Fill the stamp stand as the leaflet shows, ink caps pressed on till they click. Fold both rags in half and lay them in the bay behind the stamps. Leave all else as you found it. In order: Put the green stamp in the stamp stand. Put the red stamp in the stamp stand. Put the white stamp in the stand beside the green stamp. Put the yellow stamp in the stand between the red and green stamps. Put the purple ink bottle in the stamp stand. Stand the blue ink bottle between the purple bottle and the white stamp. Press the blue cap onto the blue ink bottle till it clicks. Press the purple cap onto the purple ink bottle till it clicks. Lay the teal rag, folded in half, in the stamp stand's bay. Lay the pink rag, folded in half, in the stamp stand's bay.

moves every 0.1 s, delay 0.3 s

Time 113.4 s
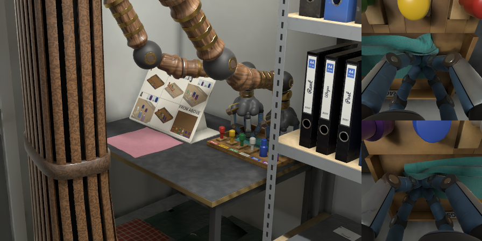C520 R607705747508599507506492599005t500487677i511500677m499512677r487500677e534601670 L577705780508599507400508506012t500516679i516500679m500484678r484500679e473612748

R512501510502500498500t500498501m501500500 L511502511
R509501507502500498500i501500501r499500501 L509501509
R505501505502500498500m500501501 L505501506
L502501503i500499500
R499501499
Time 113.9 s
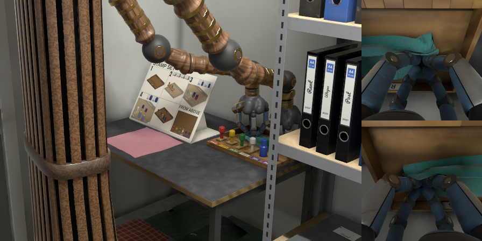C520 R615705754513598512506488599006t500487677i512500677m500513678r486500678e540593676 L585705787508599507400507506012t500516679i516500679m500484678r484500679e483605753

Li499500500
hold
R499500499t500497502i502500501r499500500 L499500500t500507501i504500500m500496500r496500500
R500495499t500492502i508500501m500507500r493500500 L499495500t500514501i509500500m500490500r490500500
R500488499t500483502i517500502m500516501r485500501 L499489500t500521500i515500500m500485500r485500500
R499482498t500483500i521500500m500520500r482500500 L499482500t500518499i516500500m500484501r484500501
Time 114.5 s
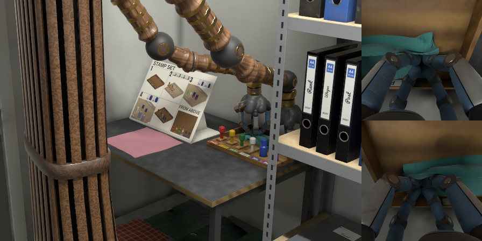C520 R616705755514598513506486599007t500487677i512500678m500514679r485500678e540593677 L586705788508599507400507506012t500516679i516500679m500484678r484500679e484605753

R496480496499500501500t500486500i516500501r486500501 L497480498t500507499
R494483494496499504500 L494484496
R493488492494499506500 L492490495t500497500
R492493492495500505500i502500500 L492495495499501502500
R491498492496500504500 L492499493498501503500
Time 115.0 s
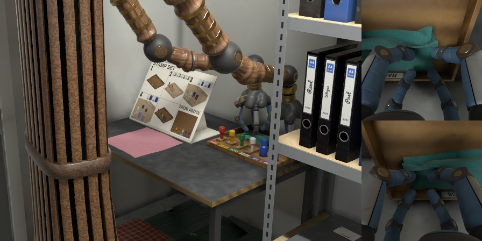C520 R616699755513598512506487599043t500469679i531500678m500531679r469500678e538597673 L586698788508599507401508506051t500538679i532500679m500468679r468500679e481607753

R492500492498500503500 L493501493498500503500
R494501493499500502500 L493502494498500502500
R495502495 L495502496
R497502498 L497502498
hold
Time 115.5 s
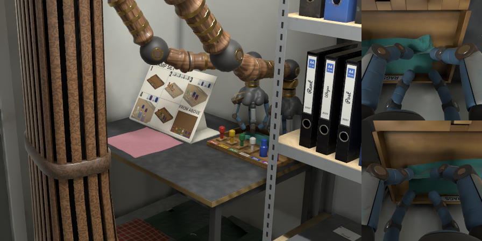C520 R611696750505600504506495600050t500465679i535500679m500534679r466500679e539596673 L581696784505600504400504507050t500535679i535500679m500466679r466500679e478608751

hold
hold
hold
hold
L499499499
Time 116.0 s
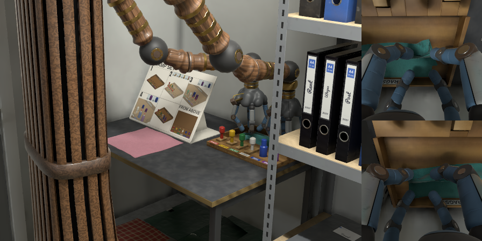C520 R610697750504600504506496600050t500465679i535500679m500534679r466500679e539596674 L580697784504600504400504507050t500535679i535500679m500466679r466500679e478609751

R499499498
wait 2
R500502498499500500500t500501500i499500500m500499500r502500500 L496502497499499501500t500499500i499500500m500502500r502500500
R501505498498500501500t500505500i495500500m500496500r506500500 L494505496499499502500t500495500i495500500m500506500r506500500
R501506498 L496507497
R500507499t500505500i495500500m500495500r506500500 L498508498t500495500i495500500m500506499r506500499
R499507499t500505500i494500500m500495500r506500500 L499508499t500495500i495500500m500506499r506500499
R499506499t500505500i495500500m500495500r506500500 L499507499t500495500i495500500m500506500r506500500
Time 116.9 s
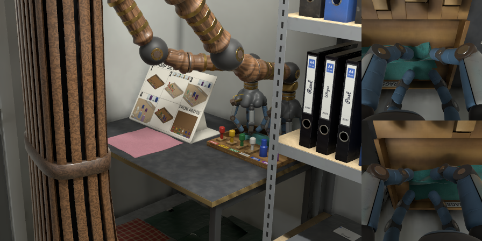C520 R611699749503600502506498600045t500468679i533500679m500533679r469500679e541592676 L579699783503600503400502506044t500532679i533500679m500468679r468500679e479608751

R498505498t500505500i494500500m500495500r506500500 L499505499t500495500i495500500r505500500
R498502499t500505500i494500500m500495500r506500500 L499503499t500495500i495500500m500505500r505500500
R498500499t500505500i494500500m500495500r506500500 Lt500495500i495500500m500506500r506500500
Rt500505500i494500499m500495500r507500499 L499500499t500495500i495500500m500506500r505500500
Rt500506500i494500500m500495500r507500499 Lt500495500i494500500m500506500r506500500
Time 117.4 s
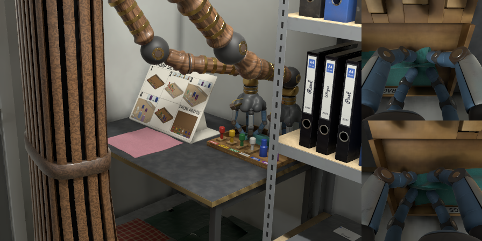C520 R611703749503600502506498600032t500475679i526500679m500527679r476500679e542590679 L579703783502600503400502506030t500525679i526500679m500476679r476500679e479608751

R499499498t500506500i494500500m500495500r507500499 Lt500495500i494500500m500506500r507500500
Rt500506500i495500500m500495500r506500500 L499500500t500494499i494500499m500507499r507501499
R498499498t500506499i493500499m500494499r506500499 Lt500495500i494500499m500507499r507500499
Rt500506499i493500499m500494499r506500499 Lt500495500i494500499m500507499r507500499
Rt500507499i494500499m500494499r507500499 L499500499t500495500i494500500m500506500r507500499
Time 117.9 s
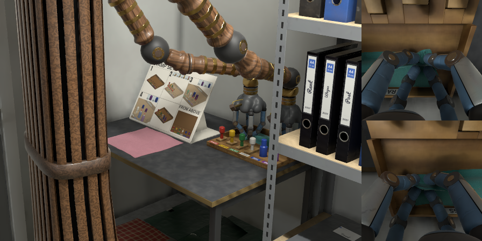C520 R611704749503600502506498600016t500484679i517500680m500519679r485500679e543589679 L579704783502600503400502506014t500517679i518500680m500484680r484500680e480608751

Rt500506499i493500499m500494499r503499499 L499500499t500494499i493500499m500507499r508501498
Rt500502498i493500499m500498499 L499499499t500492499i497500499m500509501r504501498
R498497498i491500500 L499497499t500497498m501510499
R498493498i490501500r503499498 L499494499t500491495i487500493m501512493r514502493
R499489498t500504498i491501498m500495498r505499497 L499490499t500484490i475500486m500525484r527502485
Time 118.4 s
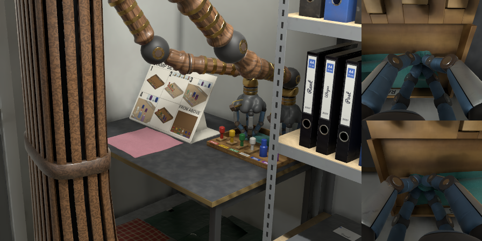C520 R611704749503600502506498600011t500486681i512499681m500517681r487501681e543589679 L579703783503600503400502506005t500514681i516500681m499489681r486499682e480608751

R499486499t500513493i484501488m501483491r517499490 L499487499t500475485i466500478m499534475r537501476
R498486498t500521488i473501478m501472483r528499482 L499486500t500474483i466499476m500535473r539502472
R498487498t500525484i466501471m502465476r535498475 L499488500
Rm501467477 L499493499
R499498499i466502474
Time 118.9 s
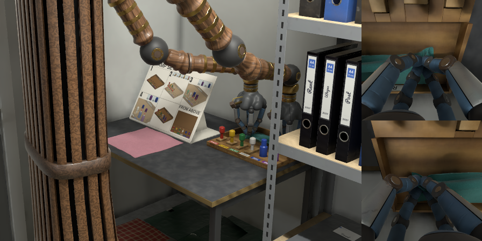C520 R611699749503600502506498600010t500487680i508499682m499516680r488502680e540593675 L579699783503600503400502506000t500511680i511502679m500493681r487497681e478609751

L500499500
hold
hold
R499498498
R500492498 L500492500500500499500
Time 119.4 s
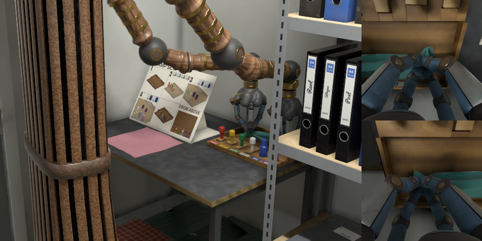C520 R611697749503600502506498600007t500488679i508498680m499514679r489502679e540594675 L579697783502600503400502506000t500511680i510502679m500493681r487497681e478609751

R501481500502501498500 L501481503502500498500
R502472502504501496500 L503473506504500496500
R504469502505500495500 L505470507504500495500
R507469504505500494500 L506470508505500494500
R509470507506500494500 L508471509506500494500
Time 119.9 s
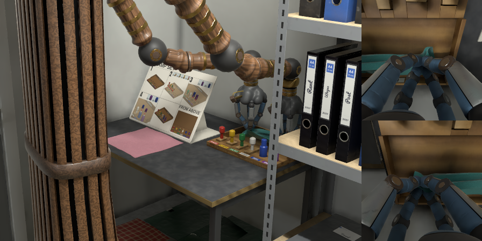C520 R612693749504600503506496600007t500488679i508498680m499514679r489502679e539596673 L580693784504600504400504506000t500511680i510502679m500493681r487497681e477610751

R510472508506500493500 L510473510507500494500
R510475509506500493500 L510475510507500493500
R507482507505500495500 L507482507505500494500
R503491502
R500498499501500499500 L500498500
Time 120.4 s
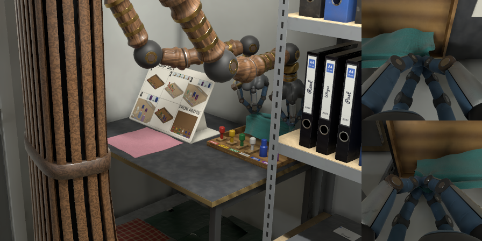C520 R616677753516598514505485599007t500488679i508498680m499514679r489502679e534602666 L585677789516598514401515507000t500511680i511502679m500493681r487497681e473612750

hold
hold
hold
hold
hold
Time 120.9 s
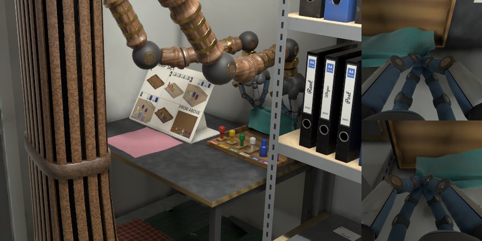C520 R618672755520596518504481598007t500488679i508498680m499514679r489502679e533604665 L587672791521596518402520508000t500511680i511502679m500493681r487497681e472612749

hold
hold
hold
hold
hold
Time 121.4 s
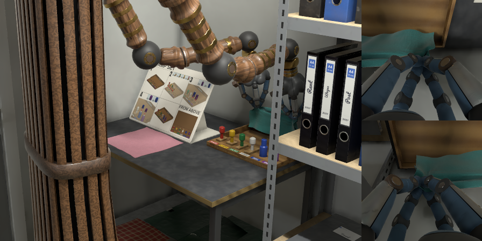C520 R618672755520596518504481598007t500488679i508498680m499514679r489502679e533604665 L587672791521596518402520508000t500511680i511502679m500493681r487497681e472612749

hold
hold
hold
hold
hold
